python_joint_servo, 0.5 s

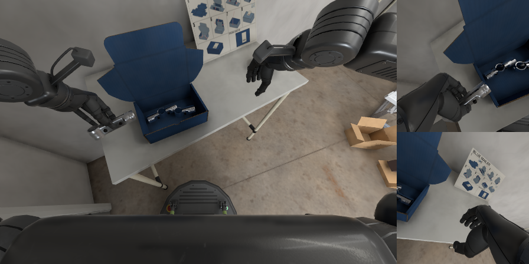R joints 114 58 -92 127 71 -75 62, 459 -181 174, 0 0 -100, 98 18 0, 45, tips 15 17 124, 22 77 126, 4 77 126, -13 77 121, -27 79 109. L joints 128 78 -109 137 87 -86 92, 344 271 132, -26 -30 -92, -80 -46 38, 14, tips 16 -28 125, 22 -57 126, 4 -56 125, -12 -60 121, -26 -55 110. Torso joints 200. Base. Head 0 55. Camera 130 1 484, 46 0 -89, 0 -100 0
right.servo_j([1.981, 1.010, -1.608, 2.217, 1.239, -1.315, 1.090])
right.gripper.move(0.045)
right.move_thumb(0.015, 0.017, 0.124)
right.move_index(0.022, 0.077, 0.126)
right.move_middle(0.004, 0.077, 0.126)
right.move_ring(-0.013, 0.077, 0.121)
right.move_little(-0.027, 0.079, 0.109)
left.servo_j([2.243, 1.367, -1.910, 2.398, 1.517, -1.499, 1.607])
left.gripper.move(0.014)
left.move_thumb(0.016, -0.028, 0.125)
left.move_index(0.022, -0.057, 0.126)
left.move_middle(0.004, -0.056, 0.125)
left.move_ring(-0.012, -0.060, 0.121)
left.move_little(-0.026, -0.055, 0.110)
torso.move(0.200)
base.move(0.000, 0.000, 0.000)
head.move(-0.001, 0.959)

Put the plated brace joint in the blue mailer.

right.servo_j([1.982, 1.011, -1.607, 2.218, 1.241, -1.315, 1.089])
right.gripper.move(0.046)
right.move_thumb(0.015, 0.016, 0.124)
right.move_index(0.021, 0.078, 0.126)
right.move_little(-0.027, 0.080, 0.109)
left.servo_j([2.137, 0.878, -1.911, 2.416, 1.247, -1.421, 2.069])
left.gripper.move(0.000)
left.move_thumb(0.014, -0.060, 0.111)
left.move_index(0.020, -0.040, 0.119)
left.move_middle(0.004, -0.051, 0.123)
left.move_ring(-0.012, -0.058, 0.121)
left.move_little(-0.026, -0.052, 0.109)
